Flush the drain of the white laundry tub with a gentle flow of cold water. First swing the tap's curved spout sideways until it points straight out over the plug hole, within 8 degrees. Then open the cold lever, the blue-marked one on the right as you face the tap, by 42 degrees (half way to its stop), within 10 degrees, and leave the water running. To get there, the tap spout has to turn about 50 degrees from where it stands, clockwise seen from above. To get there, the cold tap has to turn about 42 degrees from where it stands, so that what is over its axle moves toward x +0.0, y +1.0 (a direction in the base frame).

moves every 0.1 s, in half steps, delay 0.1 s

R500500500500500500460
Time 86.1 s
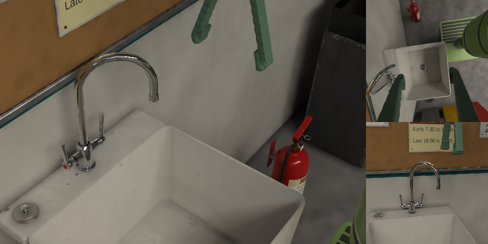C541 R532673510500600500580500441140e618570470

R493504509499504503460
R479512525496510506460
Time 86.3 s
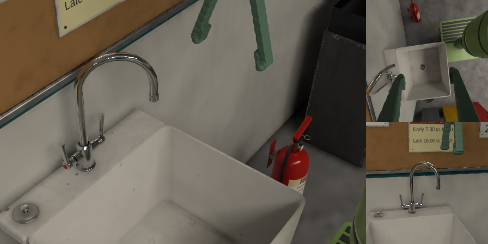C541 R532673510500600500580500440140e618570470

R463520545493518509500
R448528562490526514500
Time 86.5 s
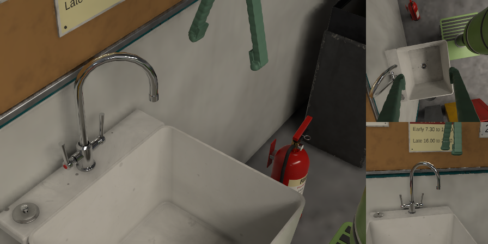C541 R529675513497600498577501436140e616571472

R441532571492530518460
R439532571492530518460
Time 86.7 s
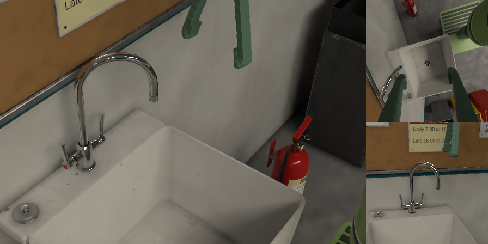C541 R523678521492599494570501428128e612573477

R438534570492530518460
R436538570492530518460
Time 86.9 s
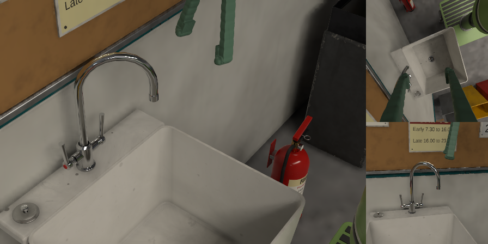C541 R516682528485599492561503421110e608576482

R434540565490530519460
R431542557490530521460
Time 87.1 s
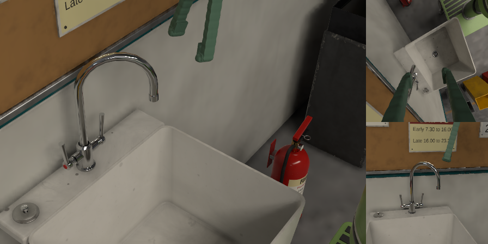C541 R509686536478597490551502414092e604580488

R428548548492532520466
R426554538492532518500
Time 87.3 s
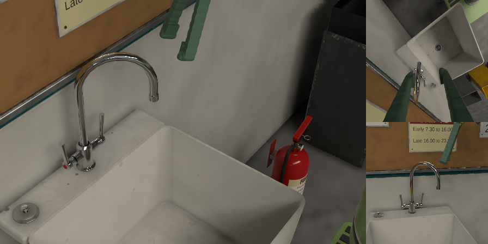C541 R502691542471595489541502409074e600584493

R432556523493526515500
R440552511497518514500
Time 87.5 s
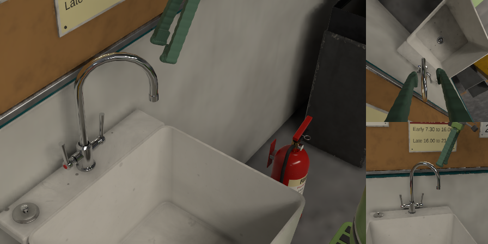C541 R494697546464593489530500405056e596589498

R451542499499510509500
R461536493
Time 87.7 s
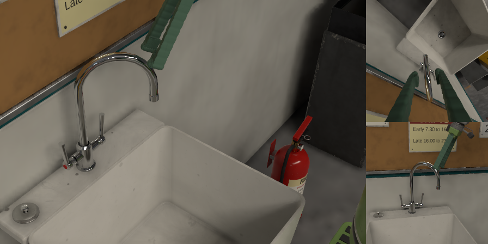C541 R488703547460591489525499403054e592592500

R469528492
R481520494
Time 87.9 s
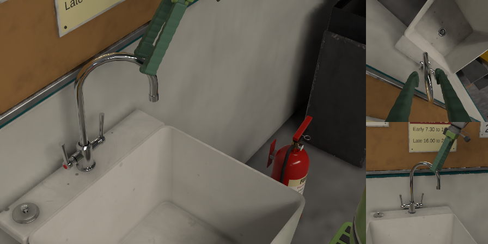C541 R484707546460591490524499403054e589595501

R490510495
hold
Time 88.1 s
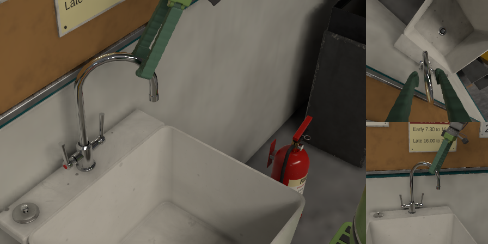C541 R482708545460591490524500403054e587596501

hold
hold
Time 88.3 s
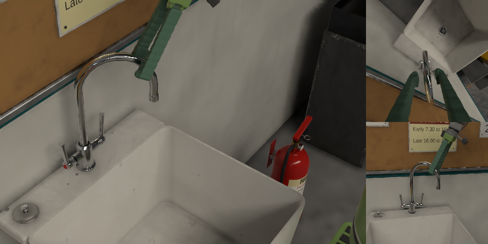C541 R481709545459591490524500403054e587597501

R500500500500500500464
hold
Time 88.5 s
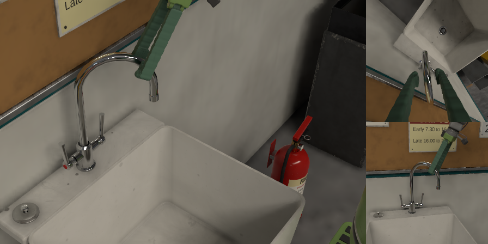C541 R482708545459591490524500403054e587597501

hold
hold
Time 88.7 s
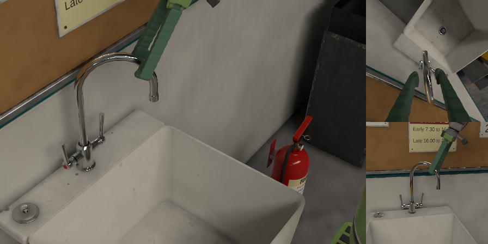C541 R481709545459591490524500403054e587597501

hold
hold
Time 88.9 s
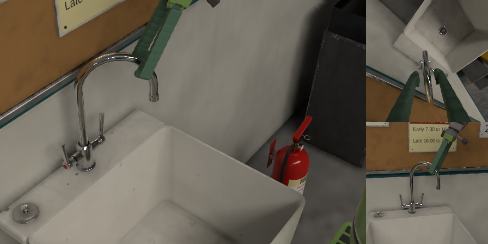C541 R481709545459591490524500403045e587597501

hold
hold
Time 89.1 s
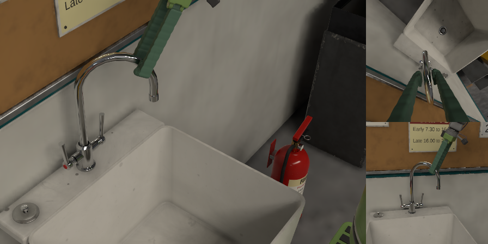C541 R481709545459591490524500403028e587597501

hold
hold
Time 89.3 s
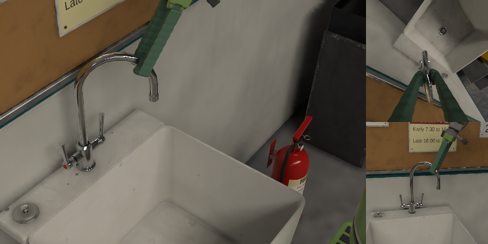C541 R481709545459591490524500403021e587597501

R501500497500502500500
R503500490500510500500
R505500479500516500500
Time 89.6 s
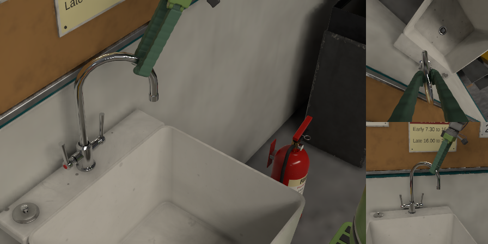C541 R481709545459591490523500403021e587597501

R506500464500524500500
R505500456500532500500
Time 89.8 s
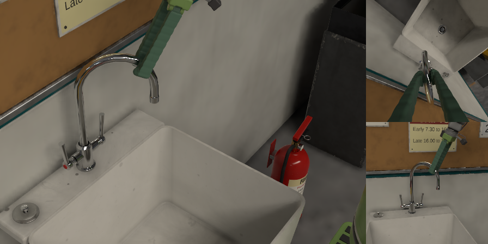C541 R482709543459591493517500402021e588594498

R504498452500534500500
R501498451500534500500
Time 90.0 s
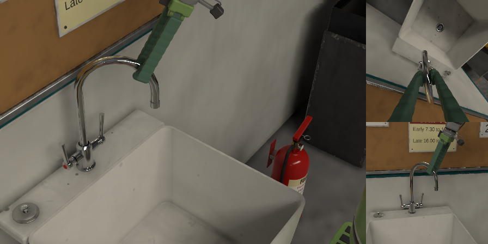C541 R482709538458591498505500400021e590590493

R497498452499534498500
R495500453499534498500
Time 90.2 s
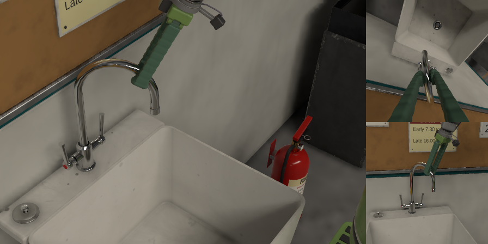C541 R482709533457590504492500400020e591587488

R492500454499534498500
R489498453499534498500
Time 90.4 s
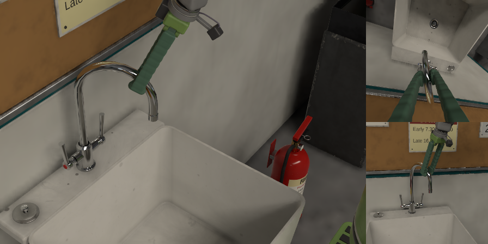C541 R481709528458590509479500402020e591586484

R485498454499534498500
R483498455500532500500
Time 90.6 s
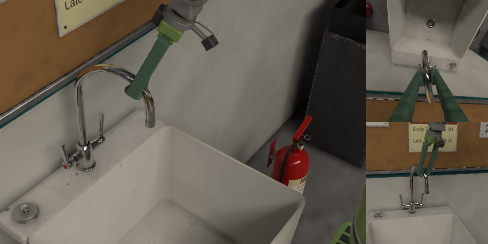C541 R480709523460591515466500406020e590585480

R484498461500530500500
R485498469500526500500
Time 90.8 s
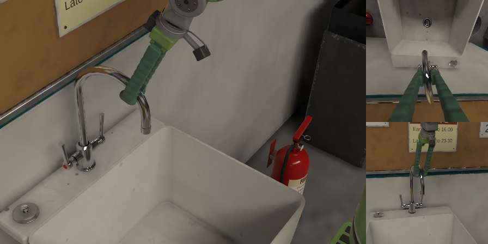C541 R478709518462591520454500411020e589585476

R488498479500518500500
R492498484498512501500
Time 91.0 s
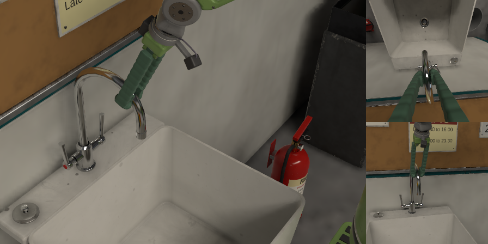C541 R476709515465590524445501416020e587586473

hold
hold
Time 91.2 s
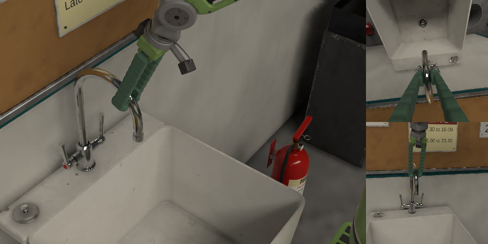C541 R475709513466590525441500419020e585587472

R502498499500500500524
hold
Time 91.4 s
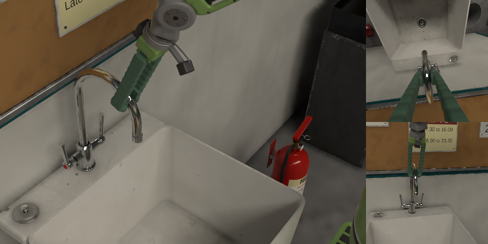C541 R475709513466590525441500419020e585587472

hold
hold
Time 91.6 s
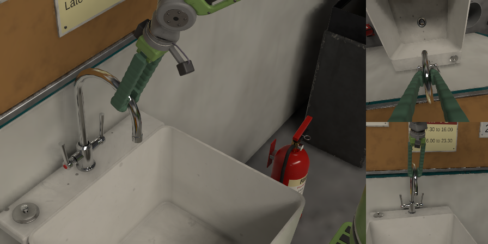C541 R475709513465590525441500420020e585587472

hold
hold
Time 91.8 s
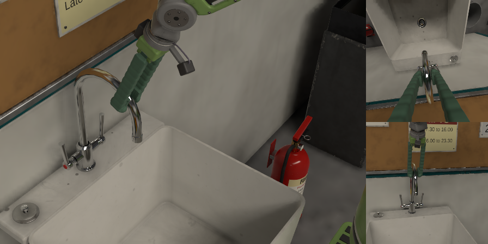C541 R475709513466590525441500419029e585587472

hold
hold
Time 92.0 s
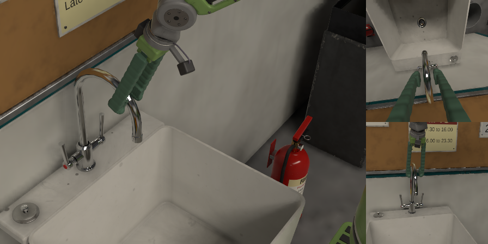C541 R475709513466590525441500419044e585587472

hold
R509492495
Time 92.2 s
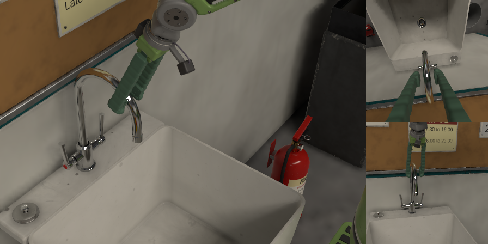C541 R475709513466590525441500419044e585587472

R520476486
R539460484
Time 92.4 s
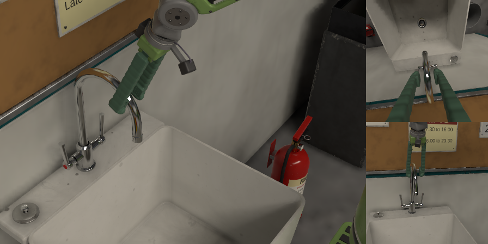C541 R476707512466590525441500419044e586586471

R558454489
R564470517497500499500
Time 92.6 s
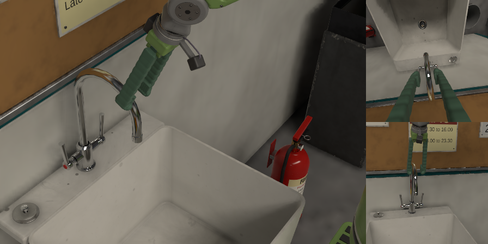C541 R481702510465590525441500419044e591583470

R560498553496500499500
R541528577494500502500
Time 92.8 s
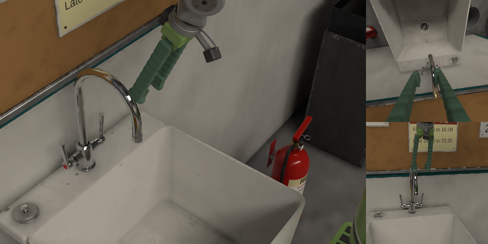C541 R489700513465590525441499419044e598579470

R519546580493500505500
R491556569493500505500
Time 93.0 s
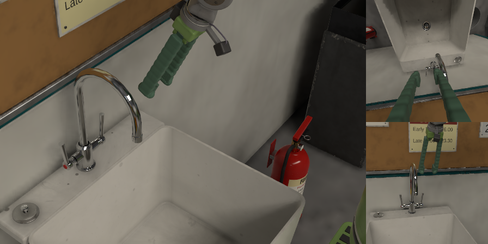C541 R492704522463590522441496419044e600578473

R461562557493500505500
R443566547495500504500
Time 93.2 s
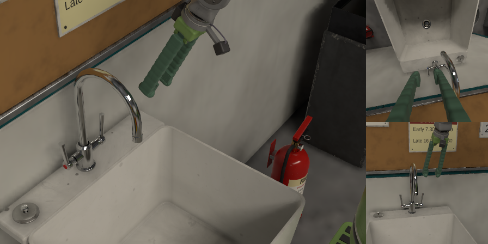C541 R490710529462590519441492419044e597581479

R436566540495500504500
R437564538
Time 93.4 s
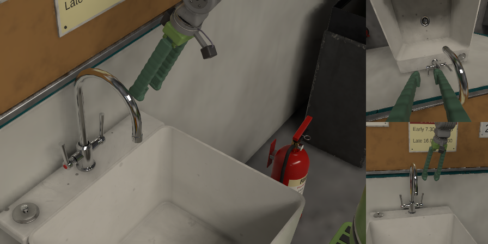C541 R483718534461591517441490420044e590587484

R435564539
R435566539
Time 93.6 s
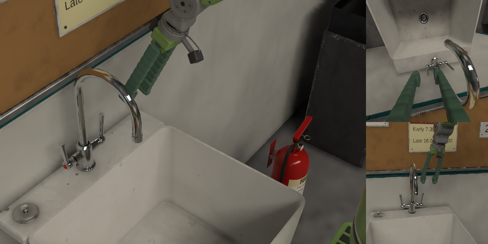C541 R477725539461591516441489420044e583594489

R437568536501502504500
R442572534
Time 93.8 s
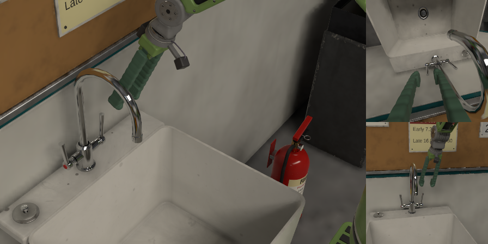C541 R469732543461591516441489420044e576603493

R445576531
R451574524
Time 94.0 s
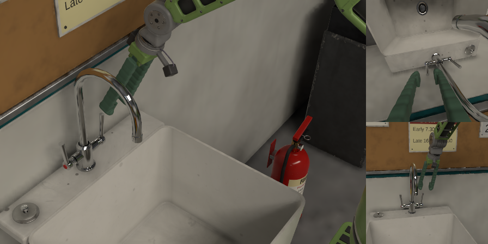C541 R463741547461591516441488420044e570612496

R459566517
R470554511
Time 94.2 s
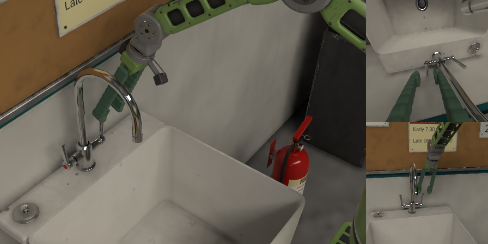C541 R458749549461591516441488420044e565621498

R477544508
R483534506
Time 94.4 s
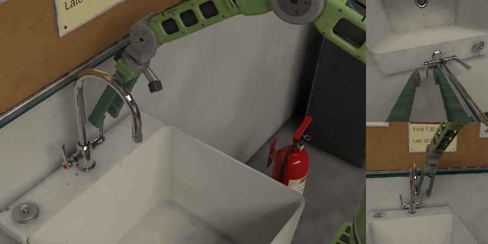C541 R455754550460590516441488420044e562628500

R489526504
R492514503
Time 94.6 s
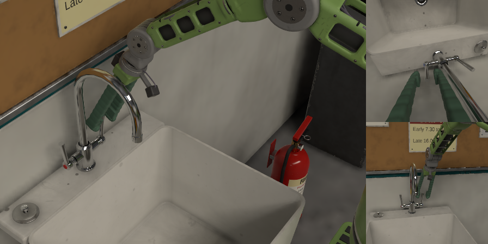C541 R454758551460590516441488420044e561632500

hold
hold
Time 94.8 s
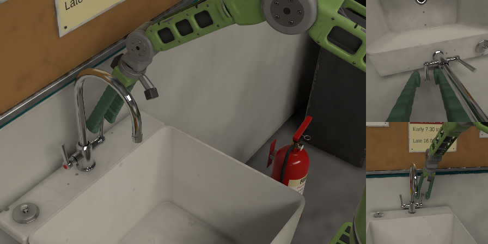C541 R453759551460590516441488420044e560634501

R500500500500500500464
R500500500
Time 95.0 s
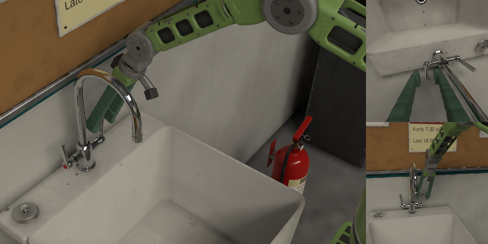C541 R453759551460590516441488420044e560634501

hold
hold
hold
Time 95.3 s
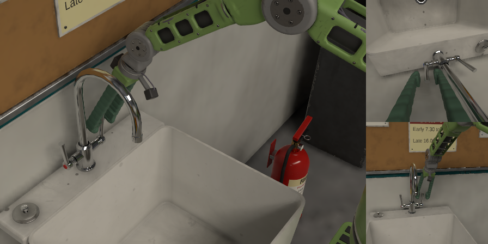C541 R453759551460590516441488420044e560634501

hold
hold
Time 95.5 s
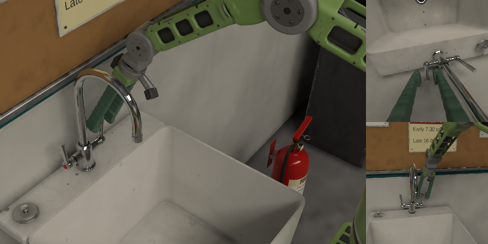C541 R453759551460590516441488420036e560634501

hold
hold
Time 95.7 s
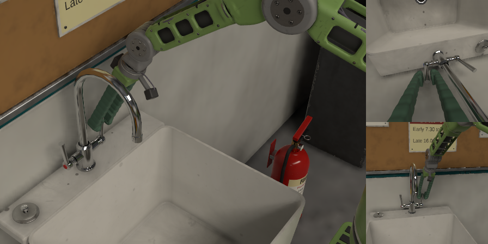C541 R453759551460590516441488420018e560634501

hold
hold
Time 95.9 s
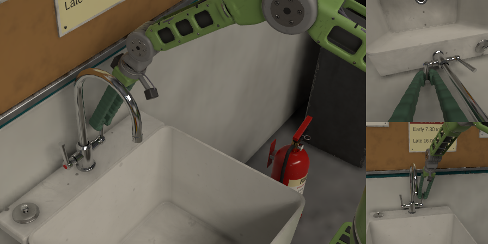C541 R453759551460590516441488420012e560634501

R503500497500500500496
R508500493
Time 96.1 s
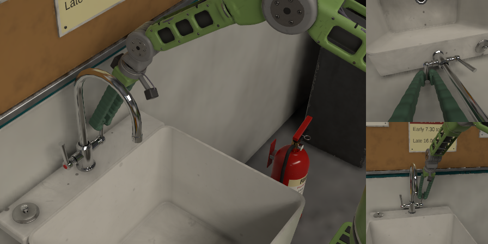C541 R453759551460590516441488420012e560634501

R517502487
R525504480
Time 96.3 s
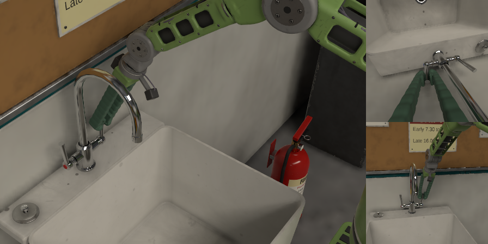C541 R453759551459590517441488420012e560633500

R528508479
R527510480
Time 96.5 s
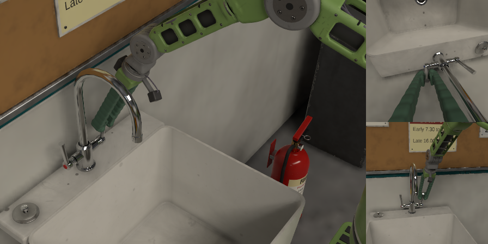C541 R455759549459590517441488420012e561631500

R525512480
R524512483
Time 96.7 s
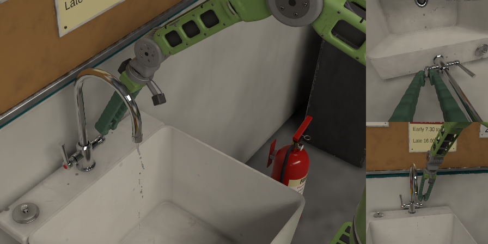C541 R458760548459590517441488420012e562629499

R518510485
R517508487
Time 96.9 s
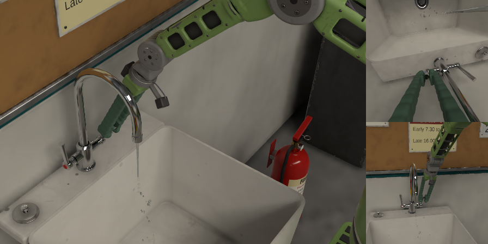C541 R460762546459590517441488420012e562628499

R512506491
hold
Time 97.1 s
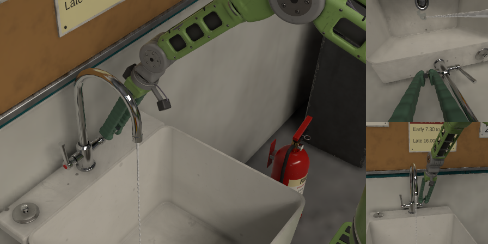C541 R461763546459590517441488420012e562627498

hold
R506500493499500498532
